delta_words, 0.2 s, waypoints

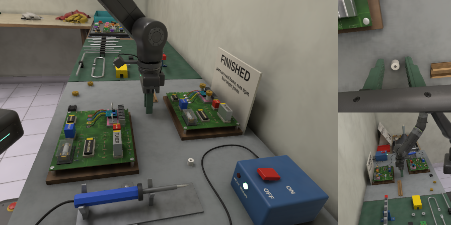R -44 340 605, 0 100 0, -20 0 98, 34. Base. Camera 361, 3 51 86, 100 -7 0

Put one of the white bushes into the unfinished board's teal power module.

R right 0 ccw 1 close 34 B500500500
